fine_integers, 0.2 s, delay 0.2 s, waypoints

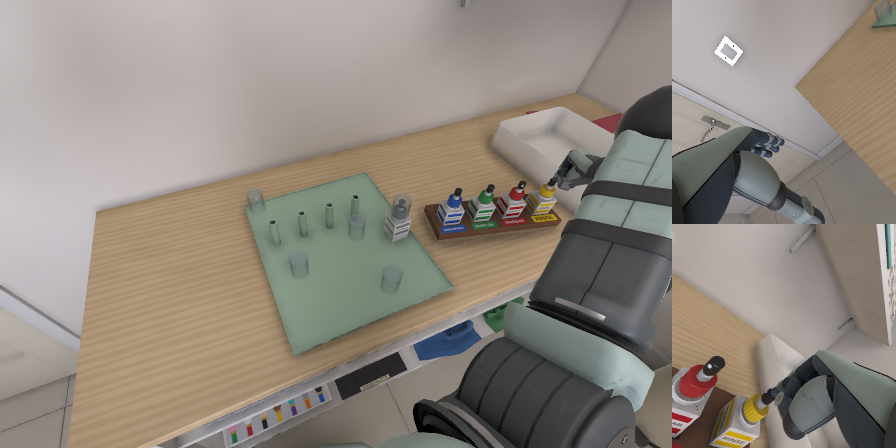R 307 -767 133, 31 -19 -93, 65 -67 35, 0, tips 18 37 68, 14 41 105, 5 37 62, -8 34 56. L 457 327 203, 0 0 -100, -100 0 0, 81, tips 13 10 103, 18 -89 104, 3 -89 105, -11 -90 102. Base. Head -33 48. Camera 117 -42 600, 56 -36 -75, -54 -84 0
30657,-76702,13317,26081,10787,3117,0,1758,3707,6758,1434,4103,10476,499,3670,6240,-841,3360,5572,45670,32699,20347,22199,-22205,-5,8060,1262,1028,10332,1775,-8898,10428,336,-8947,10526,-1055,-9014,10208,0,0,0,-5743,8448

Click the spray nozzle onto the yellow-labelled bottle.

30381,-76761,12517,26423,10831,2915,0,1798,3725,6748,1463,3681,10307,487,3602,6263,-824,3314,5689,45648,32543,20334,22206,-22211,-9,8060,1259,1026,10332,1776,-8897,10428,336,-8946,10526,-1057,-9014,10208,-7,-1,-9,-5711,8448
